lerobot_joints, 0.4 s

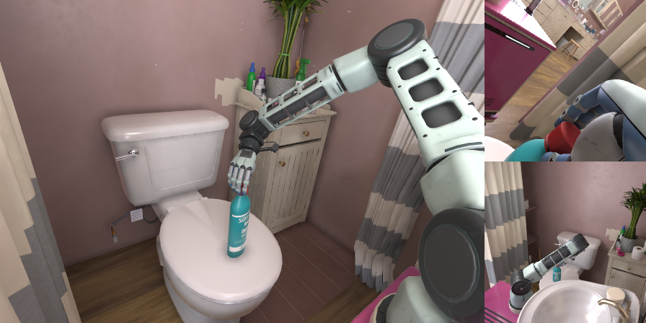R joints 44 59 50 101 1 76 -128, 757 -70 229, -23 25 -94, -62 70 34, 25, tips 13 22 104, 18 58 105, 3 61 105, -11 52 102, -23 55 92. Camera 283 314 603, 72 -55 -43, -57 -81 9
{"j1.pos": 44.4, "j2.pos": 58.6, "j3.pos": 50.1, "j4.pos": 100.9, "j5.pos": 0.8, "j6.pos": 75.6, "j7.pos": -127.8, "grip.pos": 31, "thumb_x.pos": 13.4, "thumb_y.pos": 22.1, "thumb_z.pos": 104.0, "index_x.pos": 17.8, "index_y.pos": 58.3, "index_z.pos": 105.3, "middle_x.pos": 3.1, "middle_y.pos": 61.0, "middle_z.pos": 105.2, "ring_x.pos": -10.6, "ring_y.pos": 52.0, "ring_z.pos": 101.7, "little_x.pos": -22.8, "little_y.pos": 54.5, "little_z.pos": 91.8}

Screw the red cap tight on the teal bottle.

{"j1.pos": 44.5, "j2.pos": 58.2, "j3.pos": 50.5, "j4.pos": 101.9, "j5.pos": 1.2, "j6.pos": 75.1, "j7.pos": -127.5, "grip.pos": 13, "thumb_x.pos": 13.3, "thumb_y.pos": 27.7, "thumb_z.pos": 101.9, "index_x.pos": 17.6, "index_y.pos": 53.9, "index_z.pos": 104.3, "middle_x.pos": 3.1, "middle_y.pos": 58.7, "middle_z.pos": 104.3, "ring_x.pos": -9.7, "ring_y.pos": 51.6, "ring_z.pos": 101.7, "little_x.pos": -22.7, "little_y.pos": 54.5, "little_z.pos": 91.8}
